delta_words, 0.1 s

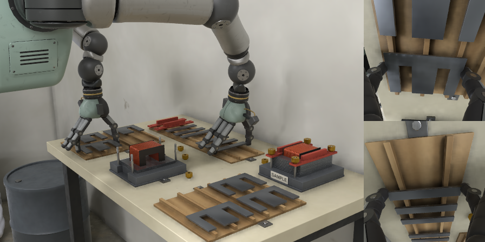R 136 451 1344, -11 98 15, -83 -1 -56, 113, tips 0 -67 145, 23 99 132, 0 64 148, -23 99 133. L -282 452 1407, 1 100 -4, 83 1 56, 113, tips 0 66 146, 23 -99 132, 0 -64 148, -23 -103 129. Base. Camera 470, -1 27 96, 100 3 0

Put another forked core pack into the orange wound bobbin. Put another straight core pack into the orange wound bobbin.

R right 0 tipaway 0 close 15t500541501i500505495m500440494r500506494 L right 0 close 15t500460501i500496496m500561493r500500500 B500500500
